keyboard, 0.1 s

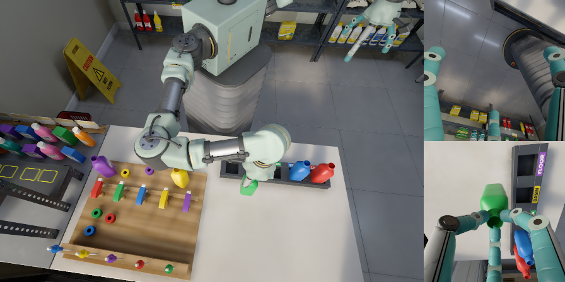R 128 662 228, -1 100 0, 65 1 76, 19, tips 0 -17 146, 16 9 146, -14 10 146. L 493 463 621, 0 100 0, -69 0 -72, 142, tips 0 82 147, 71 -41 147, -71 -41 147. Base. Camera 879, -1 88 48, 100 1 0

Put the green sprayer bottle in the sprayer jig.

R> d23 f4 w14 x15
